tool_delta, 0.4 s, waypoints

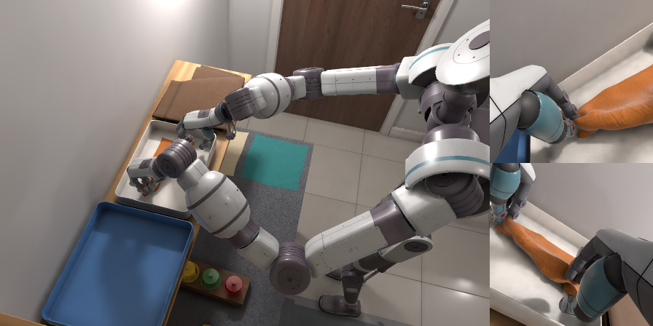R -127 1138 884, -16 99 0, -96 -16 23, 34, tips 21 31 153, 30 84 155, 6 86 155. L -257 1151 717, -2 100 0, 97 2 -24, 0, tips 18 -52 153, 31 -66 155, 6 -63 156. Base. Camera 1522, 3 82 58, 100 -4 0

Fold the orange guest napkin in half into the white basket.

R500501499501501500503t500499500i500502500m500500500 L500500500t507469486i497521491m501513492 B500500500
